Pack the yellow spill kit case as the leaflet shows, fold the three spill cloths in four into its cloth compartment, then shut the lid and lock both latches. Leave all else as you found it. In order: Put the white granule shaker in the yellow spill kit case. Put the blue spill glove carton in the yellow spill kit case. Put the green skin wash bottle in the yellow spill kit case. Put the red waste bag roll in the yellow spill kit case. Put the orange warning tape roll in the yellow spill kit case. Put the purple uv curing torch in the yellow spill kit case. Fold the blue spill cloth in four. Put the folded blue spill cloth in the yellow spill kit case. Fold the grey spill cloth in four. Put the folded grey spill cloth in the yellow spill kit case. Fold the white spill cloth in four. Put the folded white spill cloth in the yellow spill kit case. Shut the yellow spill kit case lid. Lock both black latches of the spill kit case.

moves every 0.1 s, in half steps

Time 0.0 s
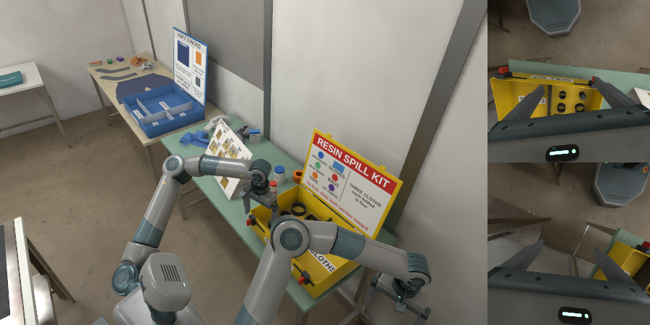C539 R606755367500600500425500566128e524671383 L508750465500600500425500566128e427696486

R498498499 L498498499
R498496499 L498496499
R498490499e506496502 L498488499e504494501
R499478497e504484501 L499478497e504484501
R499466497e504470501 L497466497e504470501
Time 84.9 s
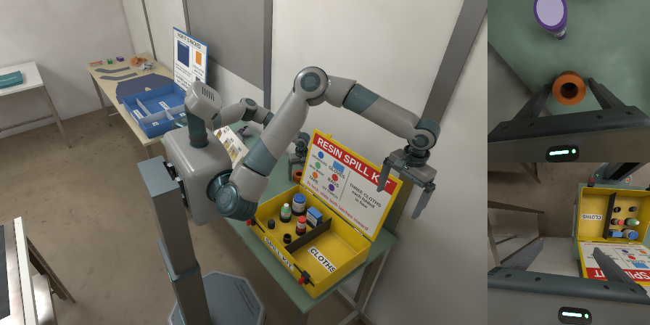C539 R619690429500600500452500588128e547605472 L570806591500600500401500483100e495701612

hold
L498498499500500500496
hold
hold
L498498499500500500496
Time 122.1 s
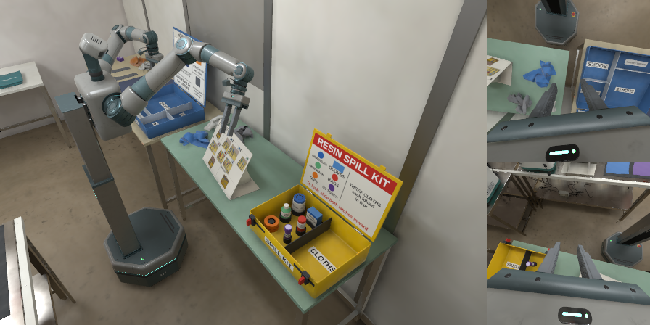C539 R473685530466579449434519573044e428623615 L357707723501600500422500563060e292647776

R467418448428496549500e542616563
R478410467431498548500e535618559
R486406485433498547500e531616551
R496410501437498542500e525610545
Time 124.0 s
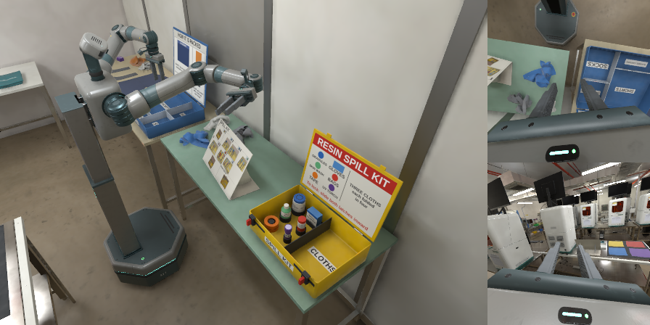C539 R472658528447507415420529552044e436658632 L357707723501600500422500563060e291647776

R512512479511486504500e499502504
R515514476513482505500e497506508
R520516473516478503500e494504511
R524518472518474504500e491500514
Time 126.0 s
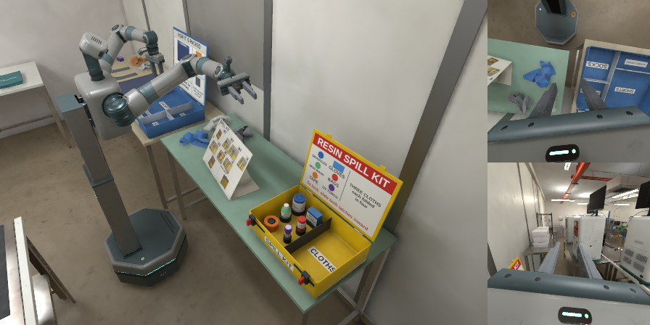C539 R500634517541495409410514459044e424653646 L357707723501600500422500563060e292647776

R450334529436488482500e485508520
R443332535433494481500e494514511
R447338537429504480500e509520499
R455348539425512478500e527532484
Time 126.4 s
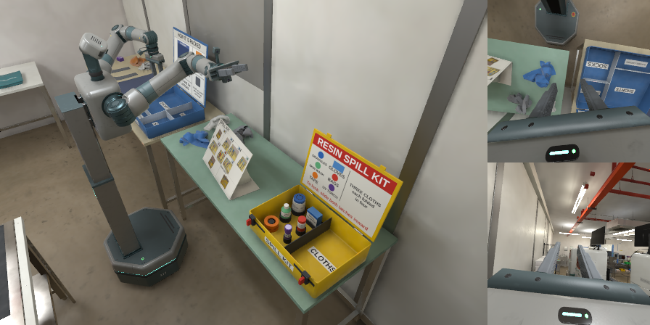C539 R492607523544459420413505450044e421651649 L357707723501600500422500563060e292647776

R462366538425522478500e543538468
R462388536428530477500e550542458
R455410533435538475500e553540451
R440432528443546470500e552540446
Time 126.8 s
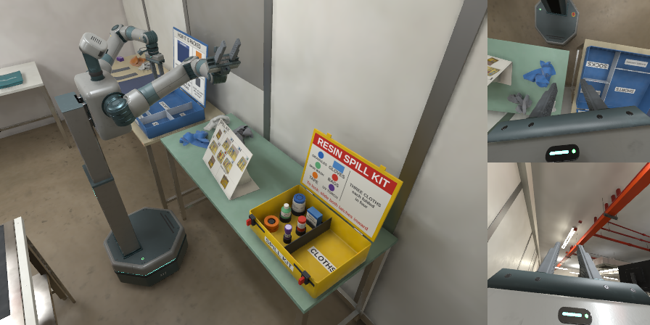C539 R485587530526426438407499463044e428656643 L357707723501600500422500563060e292647776

R426454525450552466500e551538444
R412474521460558463500e546536446
R403494517469562462500
R398514513480564461500
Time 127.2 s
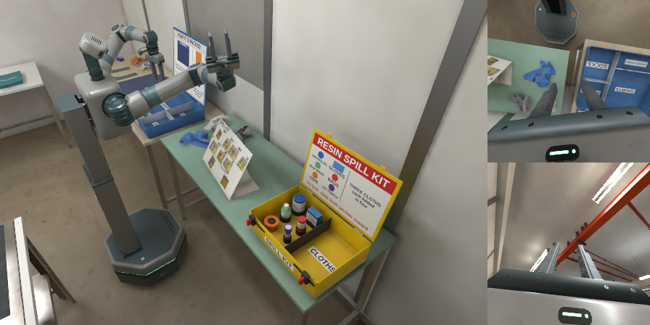C539 R472581534493411456401512492044e435661634 L357707723501600500422500563060e291647776

R397532509487566459500
R401548506495564458500e532526450
R406560503502562458500e533530448
R413570502508558458500e530530451
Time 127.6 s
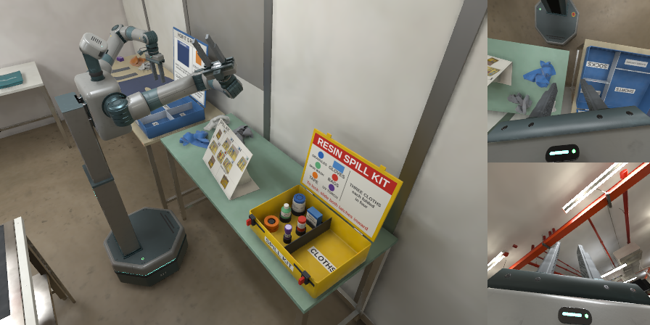C539 R456587536459414469410534526044e441665626 L357707723501600500422500563060e291648776

R421576502514556460500e526526454
R430580501518552462500e520518460
R438578502521548465500e517514464
R447576501520542467500e517518464
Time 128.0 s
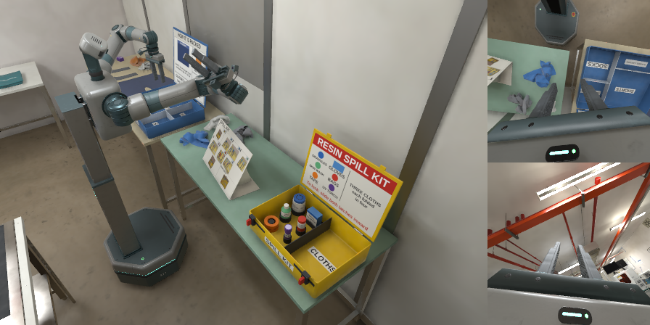C539 R444600536434428479431547554044e445669619 L357707723501600500422500563060e291647776

R455572501521536469500e516516467
R462566500520532473500e512512472
R468558500519528477500e511512474
R474550502515522480500e510512478
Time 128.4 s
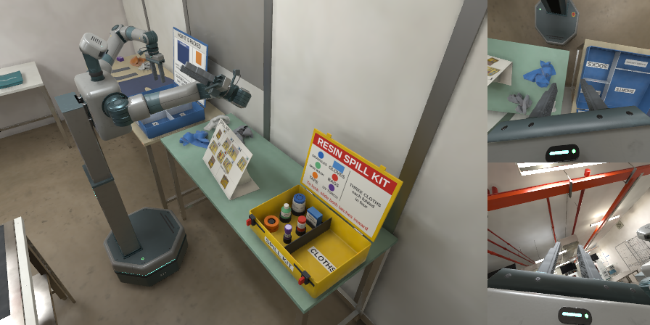C539 R438612536420441485451549572044e447671615 L357707723501600500422500563060e291648776

R480540502514518484500e508510482
R485530501511512487500
R489520501507508492500
hold
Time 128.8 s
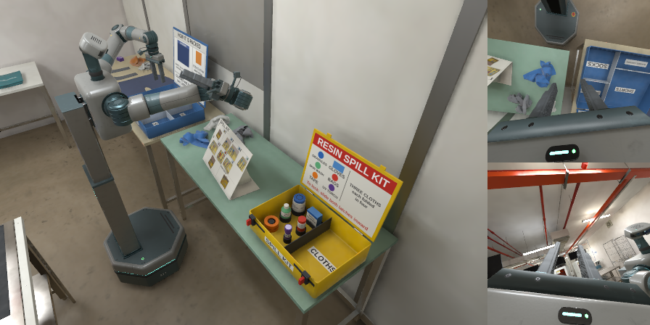C539 R436618537415449489461547579044e448672613 L357707723501600500422500563060e292647777

hold
hold
hold
R503492499499500502500
R511482499499498508500
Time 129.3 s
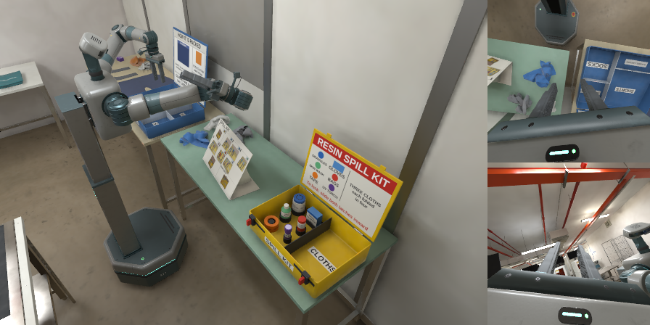C539 R436618537415449489462547579044e448672612 L357707723501600500422500563060e292647777

R525466502498496518500
R537452502497494527500
R551436505494492536500
R561426506494490542500
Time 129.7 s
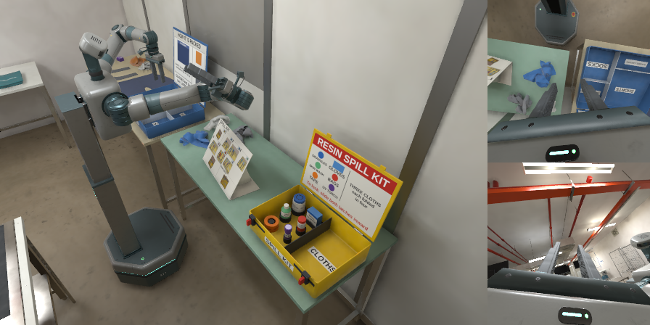C539 R443610537424436488452543577044e448673613 L357707723501600500422500563060e292647777

R569422507493490546500
R573424508494490547500
R581432509494492547500
R589442512496494547500
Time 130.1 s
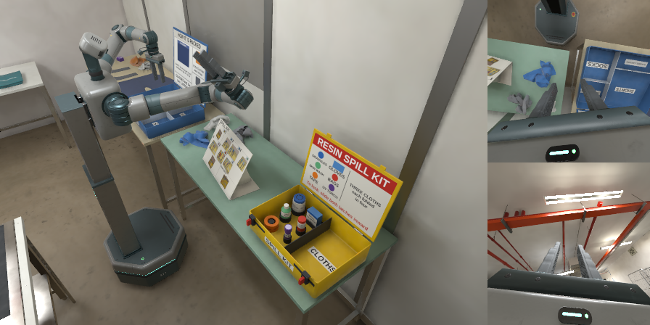C539 R456598539443419487439531573044e447676614 L357707723501600500422500563060e292647777

R595450514498496550500
R597454514499496551500
R596458516499498551500
R597462514500500549500
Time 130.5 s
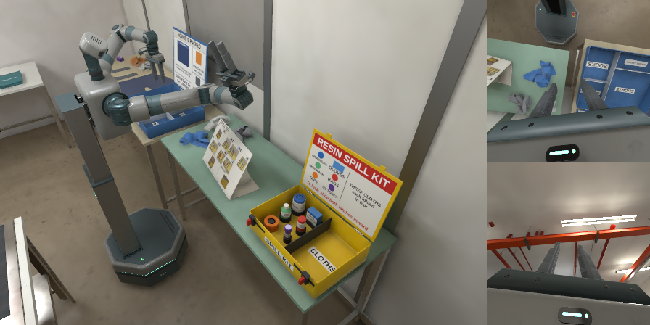C539 R472591542468406487431513571044e447680616 L357707723501600500422500563060e292647776

R597474512500502549500
R600484511502504549500e495516513
R602494510502506549500
R602498510504508550500
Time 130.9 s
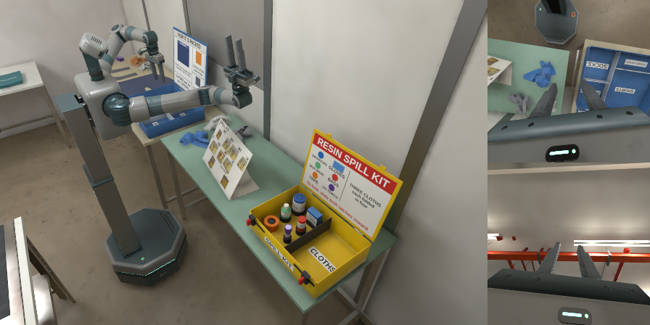C539 R489588544495401487432494573044e446682617 L357707723501600500422500563060e291647776

R599504509503510547500
R595510506503512547500
R590518502503514546500
R588526497505516546500e492510518
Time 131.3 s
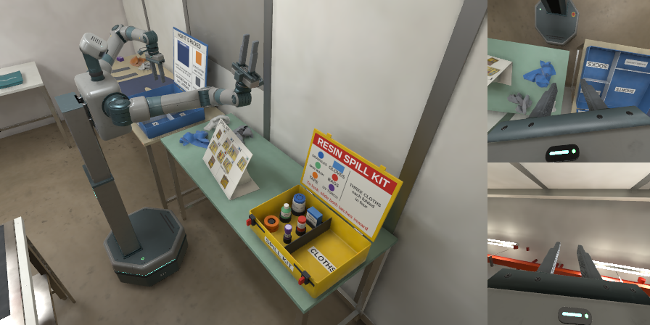C539 R505590545520403485441476577044e446685619 L357707723501600500422500563060e292647776

R586532496505516546500e491506520
R584536497503518546500e492506518
R578536508498518544500e492508516
R572536523490516541500
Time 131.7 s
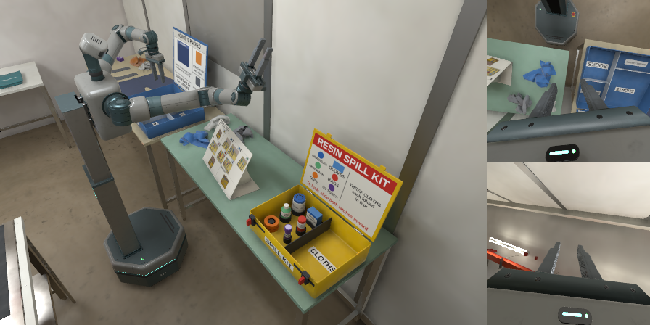C539 R520596546542411481458462582044e444686621 L357707723501600500422500563060e292647776

R565536539481514538500
R561538551474514538500
R556540558470514536500e492530510
R556542558470512536500e492524512
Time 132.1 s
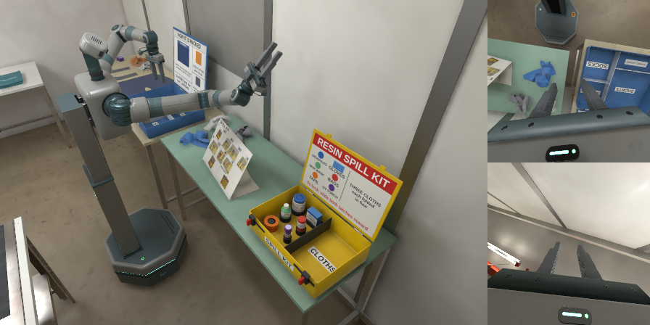C539 R530603554558420488472467590044e444691623 L357707723501600500422500563060e291647776

R553548554470512536500e492522512
R552554552469512536500e492524510
R549560547469512536500e492522510
R548562544470512536500e492518512
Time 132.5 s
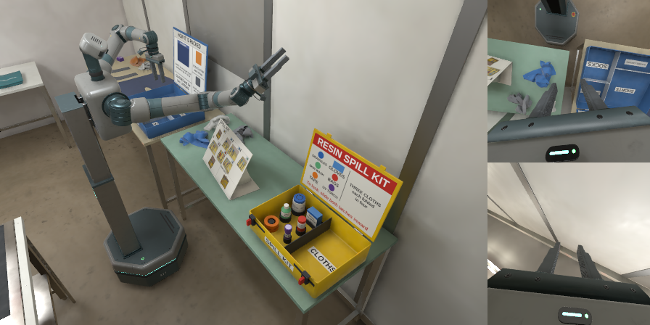C539 R539612562573432497485479597044e442694624 L357707723501600500422500563060e291647776

R546566539470512536500e492516512
R543572536470512536500e492516512
R538576530470512536500e492516512
R535578527470514536500e491514514
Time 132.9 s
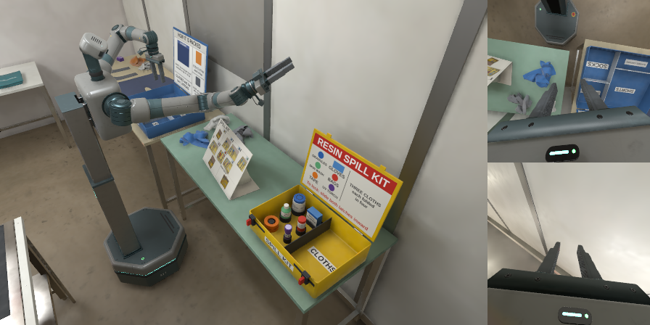C539 R547624569585448501494494600044e441696626 L357707723501600500422500563060e291647776

R533580522472514537500e491512514
R530582519472514537500e491510514
R523584512472514537500e491510514
R518584508472514537500e491508514
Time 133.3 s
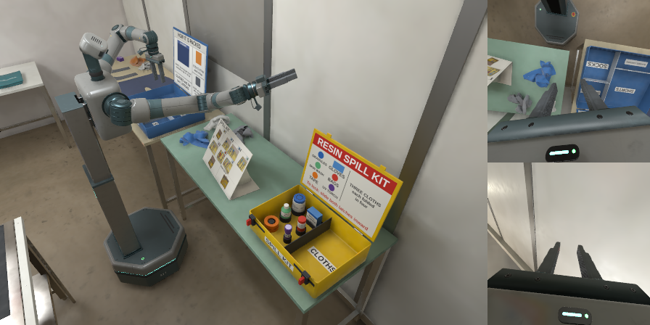C539 R552638572594467501502510600044e440698628 L357707723501600500422500563060e291647776

R514580503476514534500e492510512
R510570501479512531500e492508512
R506554500483510524500e492506512
R504536499488506517500e495502507
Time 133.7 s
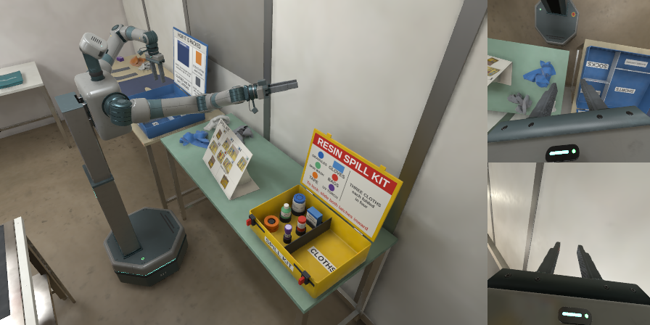C539 R554649573598483498506522597044e438700630 L357707723501600500422500563060e292647776

R501520498
hold
R499502497
hold
hold
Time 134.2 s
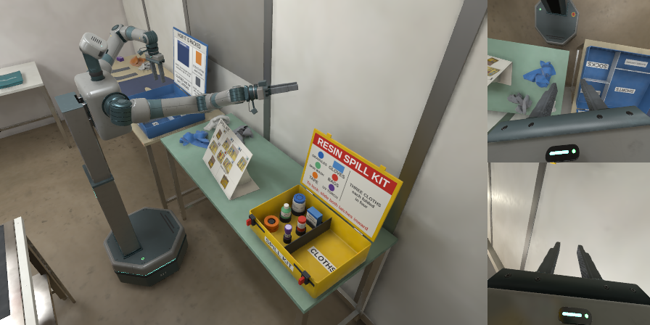C539 R554652573599485497506524597044e438700631 L357707723501600500422500563060e291647776

hold
Re501518492
Re507546468
R497498497e508578448
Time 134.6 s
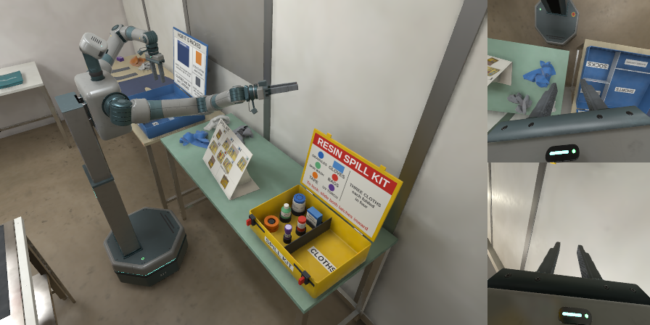C539 R554651573599485497506524597044e438702629 L357707723501600500422500563060e291647776

Re510590427
Re510590417
Re509586408
Re507580401
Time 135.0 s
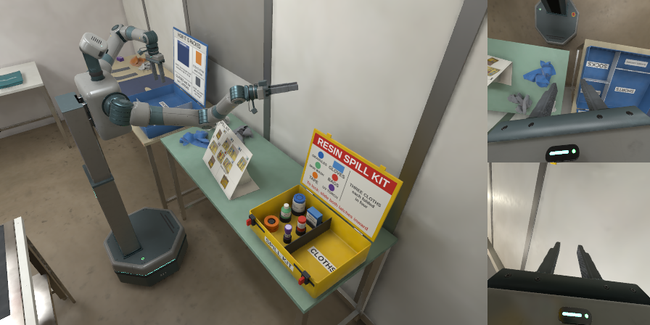C539 R554651572599486497507524597044e440716617 L357707723501600500422500563060e291647776

Re507572394
Re505562387
Re504554383
Re502544378
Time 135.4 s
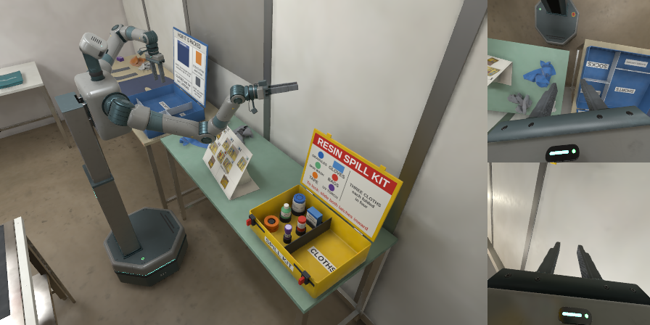C539 R554651572599486497507524597044e441727599 L357707723501600500422500563060e291647776

Re501534375
Re500522390
hold
hold
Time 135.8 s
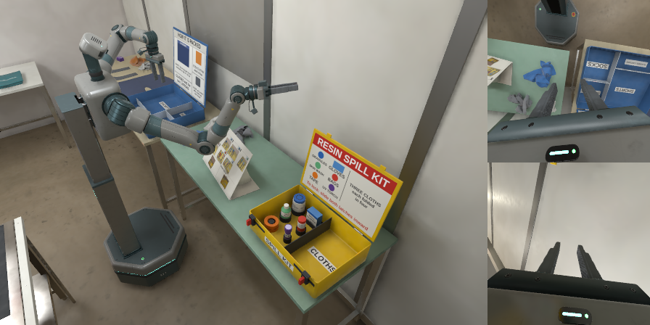C539 R554652572599486497507524597044e441732581 L357707723501600500422500563060e291647776

hold
hold
hold
hold
R494492506498500499500
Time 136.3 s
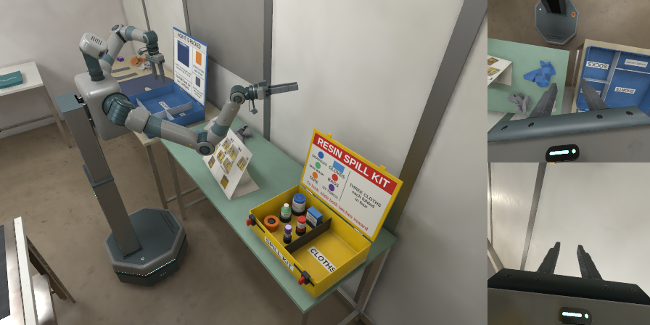C539 R554651572599485497506524597044e441732580 L357707723501600500422500563060e292647776

R490486518496498499500
R482474538493496495500
R474462557491494495500
R467450577488492492500
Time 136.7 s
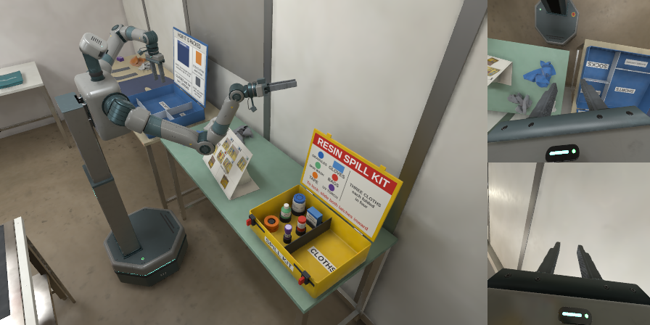C539 R552649577599484499505527596044e441731581 L357707723501600500422500563060e292647776

R460440592484490490500
R457436599483488488500
R456434601482488490500
R456434601482488490500
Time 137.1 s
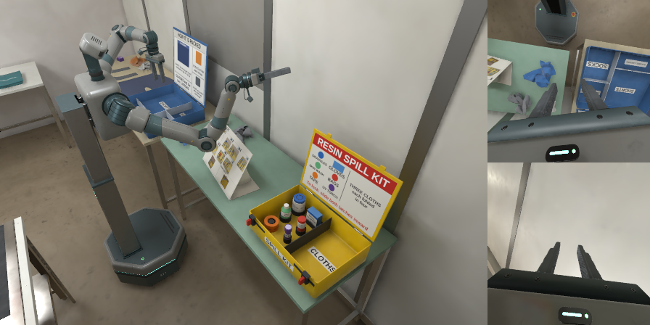C539 R546639593597479507501535593044e442729585 L357707723501600500422500563060e292647776

R456436601482488490500
R451444604483488488500
R444452606483486488500
R440462606482486490500
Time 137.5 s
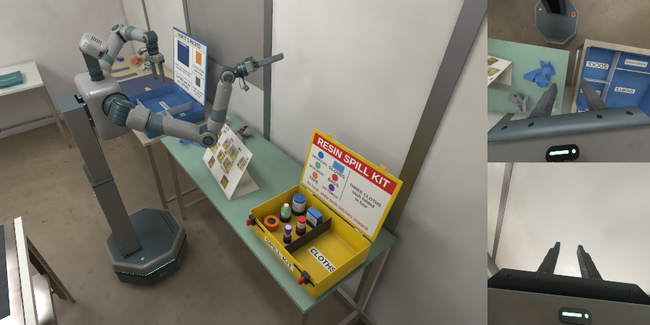C539 R539630610595474515498545590044e444725590 L357707723501600500422500563060e292647776

R438466606481488489500
R436466605481488489500
R436468607481488489500
R434472606481488489500
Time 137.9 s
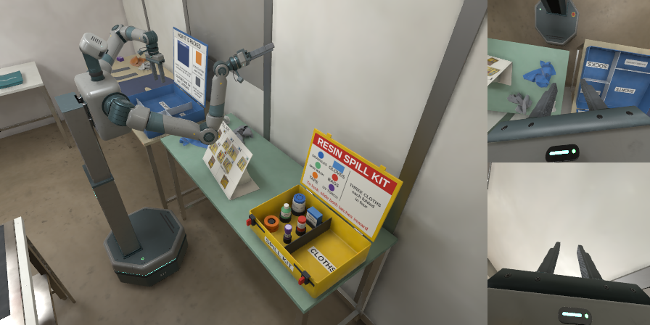C539 R529624627592470524495554584044e444724594 L357707723501600500422500563060e292647776

R434478606480488491500
R431486603478488490500
R427496602478486490500e493502527
R423504600478486490500
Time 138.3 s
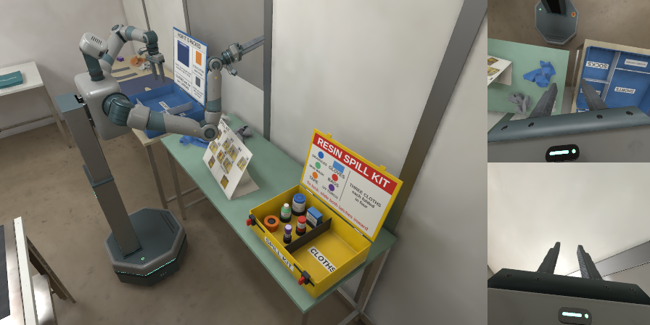C539 R518622645589469534493564576044e443723598 L357707723501600500422500563060e292647776

R422508602478486490500
R423508600478488490500
R423510600478488490500
R420522595476488490500
